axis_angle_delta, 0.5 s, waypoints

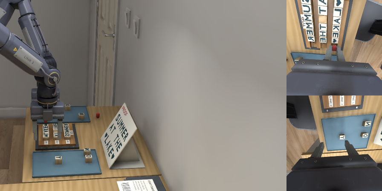R 436 -111 111, 0 0 -100, 98 17 0, 70. L 386 169 57, 0 0 -100, -98 -17 0, 15. Base. Camera 644 -1494 796, 8 93 -35, 100 -6 8

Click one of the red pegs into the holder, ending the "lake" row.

right position: 0.0 0.0 0.0
left position: -0.1 0.0 -1.1; gripper: 0.0
base: 0.0 0.0 0.0
